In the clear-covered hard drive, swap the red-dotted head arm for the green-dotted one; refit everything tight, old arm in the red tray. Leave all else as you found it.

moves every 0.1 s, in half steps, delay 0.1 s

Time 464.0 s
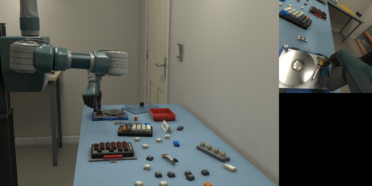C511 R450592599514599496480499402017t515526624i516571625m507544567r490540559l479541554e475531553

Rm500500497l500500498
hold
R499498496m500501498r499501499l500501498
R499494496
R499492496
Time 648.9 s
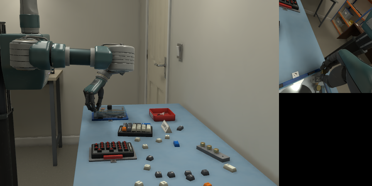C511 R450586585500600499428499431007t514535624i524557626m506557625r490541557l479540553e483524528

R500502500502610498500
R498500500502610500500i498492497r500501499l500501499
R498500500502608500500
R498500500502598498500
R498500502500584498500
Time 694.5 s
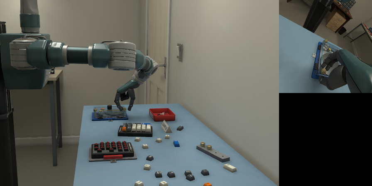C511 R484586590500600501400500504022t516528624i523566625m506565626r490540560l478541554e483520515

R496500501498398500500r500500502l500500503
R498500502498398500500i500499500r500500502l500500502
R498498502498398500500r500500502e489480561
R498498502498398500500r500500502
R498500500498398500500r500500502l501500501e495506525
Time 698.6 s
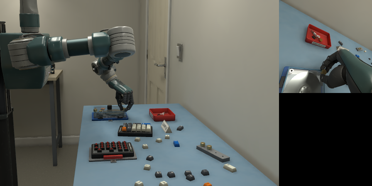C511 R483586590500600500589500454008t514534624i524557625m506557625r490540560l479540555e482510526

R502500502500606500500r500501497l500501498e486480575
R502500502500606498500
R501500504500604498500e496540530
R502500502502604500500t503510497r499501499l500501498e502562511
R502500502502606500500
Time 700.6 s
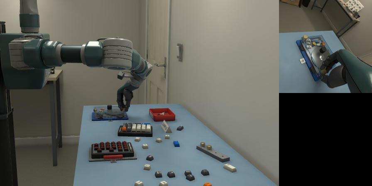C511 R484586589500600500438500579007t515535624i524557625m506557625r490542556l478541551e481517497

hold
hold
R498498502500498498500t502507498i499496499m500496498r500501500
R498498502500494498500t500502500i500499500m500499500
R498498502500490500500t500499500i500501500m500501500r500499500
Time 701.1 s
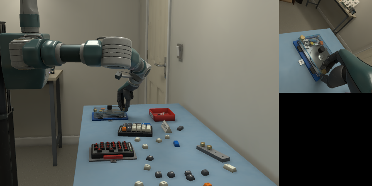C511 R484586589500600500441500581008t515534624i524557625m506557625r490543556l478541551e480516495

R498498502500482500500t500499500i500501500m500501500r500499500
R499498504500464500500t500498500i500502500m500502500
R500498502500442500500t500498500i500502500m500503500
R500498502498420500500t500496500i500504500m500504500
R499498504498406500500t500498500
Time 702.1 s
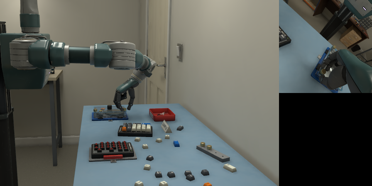C511 R484585590500600501409500458019t515529624i524564625m506564625r490541561l478539555e483520528

R498500502496398499500i500501500r500500502l500501503e488470565
R496500501497398497500r500500502e490480547
R496500501498398500500r500500502l500501503e495508525
R498500500500398500500r500500502
R498500500500398500500r500500502e500492502
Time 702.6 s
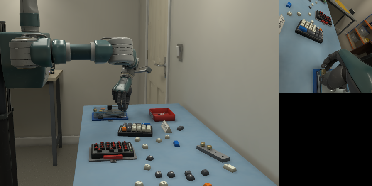C511 R483586590500600500482500402020t515529624i524565625m507565625r490541564l478540558e481517538

R498498502498398500500l501499501e502494492
R496500501498400500500
R496500499500400500500
R497498497500398500500
R497498497498398500500
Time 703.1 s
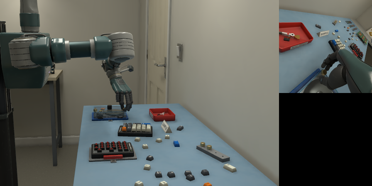C511 R483585590500600500570500429020t515529624i524565625m507565625r490540566l479539559e482511532

R498500500498400502500
R498500500500400502500
R496500499500400500500
R496498499500398500500
R498498500500398502500
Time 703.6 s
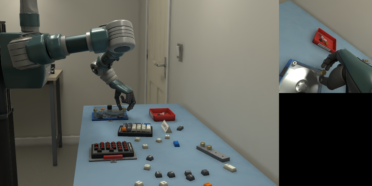C511 R483586590500600499600500506020t515529624i524565625m507565625r490540566l479539559e482503518

R498500500500400502500
R498502502502402500500e482480423
R500502502502418500500
R502500502502442500500
R502498502502470500500
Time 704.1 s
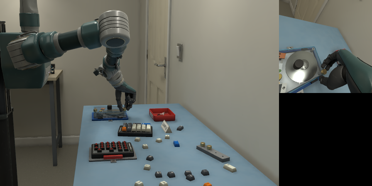C511 R483586589501600499561500579020t515529624i524565625m507565625r490540566l479539559e478497498

hold
R500500502
R500500502500500500500
hold
hold
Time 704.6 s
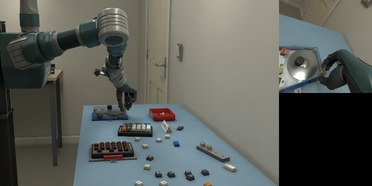C511 R484586590501600500554499584020t515529624i524565625m507565625r490540566l479539559e477496496

R498500502500502500500t500502500i500497500m500498500
R498500502500504500500t500505500i500495500m500495500
R498500502500506500500i500495500
R498500502500508500500t500504500i500495500m500495500
R498500502500514500500t500499500i500495500m500495500
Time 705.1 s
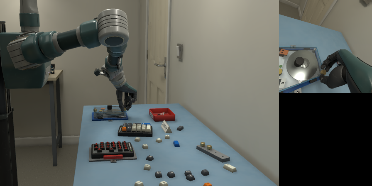C511 R484586589500600500557499582013t515532624i524560625m507560625r490540566l479539559e477496496

R498500502498524500500i500495500m500495500
R498500502498542500500t500502500i500499500m499500500
R496502501500560500500t501507499i499498499m499499499
R496502501500580500500t501511497i499496498m499497498r500500497l500500497e516520559
R498502502498596500500t502512496i499494497m500494497
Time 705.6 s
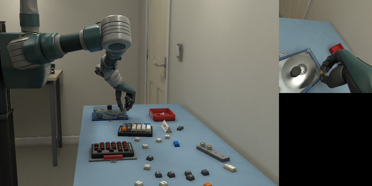C511 R483586589500600500584500555009t514534625i524558626m506558625r490540566l479539559e480501500

R499500504498604500500r500500497l501500497
R500500502498606498500i498493498m500494498r500500497l501501498
R500500502498604498500l501501498
R500500502500604498500t503511497i498494498r500500497l500500498
R500500502500604500500r500500497l500500498e492514574
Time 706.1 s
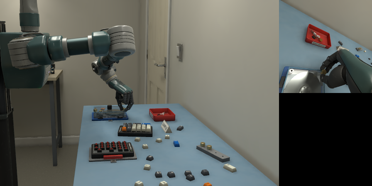C511 R483586590500600500593500463007t514534624i524556625m506557625r490540561l479540555e482508522

R500500502500606500500e487482573
R501500504498606500500r500501497l500501498
R501500504500604498500e498546530
R502500502502604498500
R502500502502606500500m500494497r499501499l500501499
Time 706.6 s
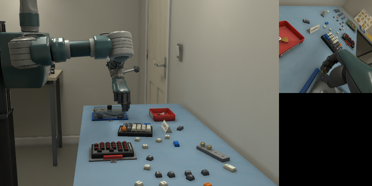C511 R483586590500600500512500401007t513535624i524557625m506558626r490541557l479541552e481515537

R502500502500606500500e502524500
R502500502500604500500
R502500502502604498500r500501499l500500499
R502500500502606498500
R502500500502606498500
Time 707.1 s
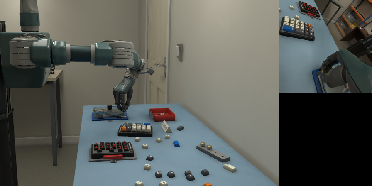C511 R483586590500600499431499427007t514535624i524558625m506558625r490542556l478542551e481520535

R500500500502606498500e510476441
R500500500502606498500
R500500502502606498500
R500500500502606498500
R498500500502604498500t502508498i499495499m500495498r500501500
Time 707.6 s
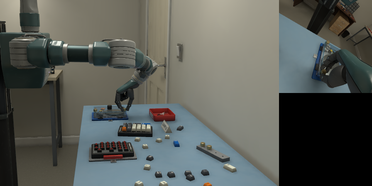C511 R483586590500600499401500516007t514535624i524557625m506557625r490542556l478542551e483519518

R498500502502596498500t502510497i499494498
R498500502502582498500
R498500502502562498500i498494498
R498500502502540500500t503508498i499496499m500496498
R498500502500520500500
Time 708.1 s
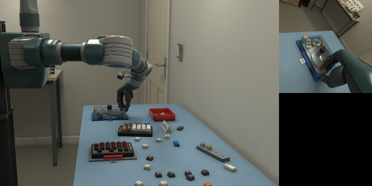C511 R483586589500600500438500579007t514534624i524556625m506557625r490543556l478542551e481515497

Ri499496499
hold
hold
R498500502500498500500t502504499i499498499m500498499
R498498502500494500500t501500500i501500500m500499500
R498498502500490498500t500499500i500501500m500501500
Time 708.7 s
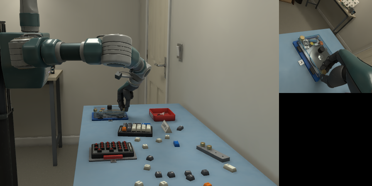C511 R483586589500600500442500581008t514534624i524557625m507558625r490543556l478542551e480515496

R498498502500484498500t500498500i500501500m500502500
R500498502500464500500t500498500i500502500m500503500
R500498502498442500500t500497500i500503500m500503500
R500498502498420500500t500496500i500507500m500505500r500498503l500499503
R499500504498404500500t501497500i499507499r500497504
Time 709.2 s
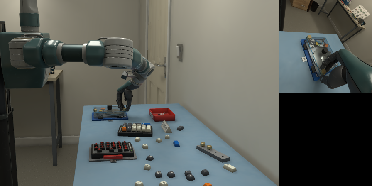C511 R484585589501600500417500556015t514530625i525560626m507561625r490543556l478542551e482518505

R499500504498398500500t501499500i499504500r500498507l501498506
R497498503498398500500r500499505
R498498502498398500500r500499504l500500503
R498500502498396500500r500500502l500500502
R498500502498396500500r500500502l500500502
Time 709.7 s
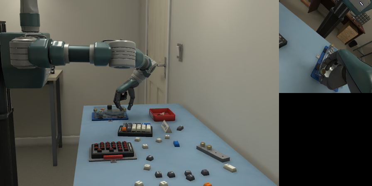C511 R484585590500600501406500466021t515529625i524565626m507565625r490540563l478540557e483519528

R498500502498398500500r500500502l501499502e489478561
R498498502498398500500e490478547
R498498500498396498500
R498500500498398498500e498514508
R498500500498398500500
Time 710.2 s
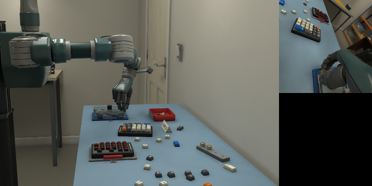C511 R483585590500600500475500403021t515529625i524565626m507565625r490540566l479539559e481516538

R498500502498398500500e499470494
R496498501498398500500e497440493
R494500499498398500500
R497502497500402502500
R498502498500420502500
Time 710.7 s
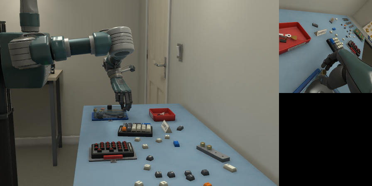C511 R483585590501600500557499418021t515529625i524565626m507565625r490540566l479539559e481507536

R498502500500440500500
R496500501500468500500e502496482
R496500501500490500500
hold
hold
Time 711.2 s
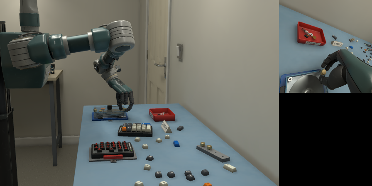C511 R483586590500600500588500452021t515529624i524565626m507565625r490540566l479539559e481504529

R500500502500502500500t500503500i500496500m500497500
R500500502500504500500t500505500i500494500m500495500
R498500502500504500500i500494500m500495500
R498500502500506500500t500505500i500494500m500494500
R498500500500510500500t500505500i500494500m500494500
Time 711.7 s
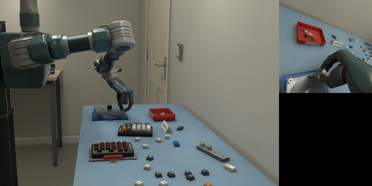C511 R483586590500600500586500450011t515533625i524559626m507560626r490540566l479539559e481504529

R498500500500516500500t501500500i500494500m500499500
R498500502498526500500t501503499i500497499m500498499
R498502502498536500500t501509497i499496498m499496497
R498502502500552498500t501515496i498495498m499493497r500500497l500500497
R498500502500564498500t502514496i498494498m499493497l501500497e496516530
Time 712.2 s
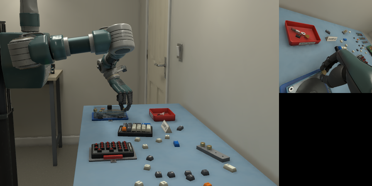C511 R483586590500600500572500431008t514534625i524556626m506558626r490540566l479539559e481506532

R498500502500570500500r500500497
R500500502500572500500t504513496m500492497r500500497l501501497e500536520
R500500502500572500500i498493497r500500497e503550507
R498500502500570498500t504514495m500491496
R498500502500570498500t505516495i498492497m499490496r500500497l500500498
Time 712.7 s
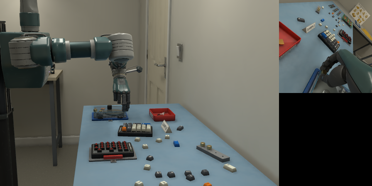C511 R483586590500600500508500400007t512535624i524555626m506559626r490540560l479540554e481516538

R500500502500572500500m499490495l500500498
R498500502502572500500m499489495r500501497e503514497
R496500501500484500500i499495498l500501499e500496500
Rt505516495i499495498l500501499
Rm500489495r499501499
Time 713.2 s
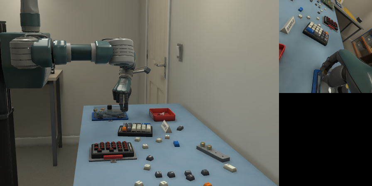C511 R484586590500600499488499401006t513536624i524554625m506561627r491541557l479540552e481518538

Rt502516495i498493497l500501499
hold
Rm499490496r500502499
R498498502502506498500
R496498501502514498500
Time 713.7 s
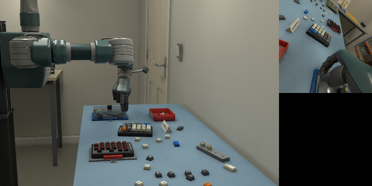C511 R484586590501600499486500401006t513536624i523554625m507561627r490542556l478541551e481518538

R496500501502524500500e502502498
R495500503502534500500
R498498502500498500500
R496500501
hold
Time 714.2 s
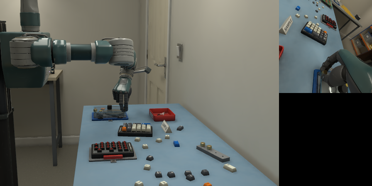C511 R484586590500600500478500402006t512536624i523553625m507561627r490543556l478541551e481518537

hold
hold
R496498501500504500500
R496498501502512500500
R493498503502524500500e502500498
R493498503502534500500
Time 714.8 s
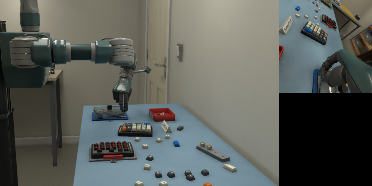C511 R484586590500600500469500405006t511536624i523553625m507562627r490543556l478541551e481518537

R493498503500540500500
R496498501500500500500i499495498m498487494
hold
hold
hold
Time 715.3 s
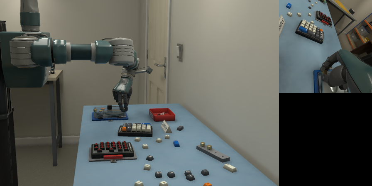C511 R484586590501600499463500407006t510536624i523552624m508563628r490543556l478541551e481518537

hold
R498500502500500500500
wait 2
Rt507516495m498486494
hold
R498500502500500500500
hold
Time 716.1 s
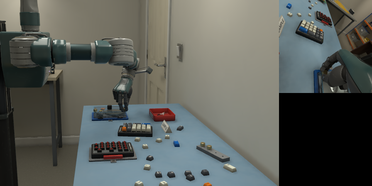C511 R484586590500600499463499407006t510536624i523552624m507563628r490543556l478541551e481518537

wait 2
Rt505510497i500498499m499491496
Rt501502499i500499500m500498499
Rt500499500i500501500m500501500
Rt500499500i500502500m500502500
Rt500498500i500502500m500503500
Rt500497500i500503500m500503500
Rt502494500i500509500m500505499r500499502l500499501
Rt503494500i500512500m499502498r500497503l501497503
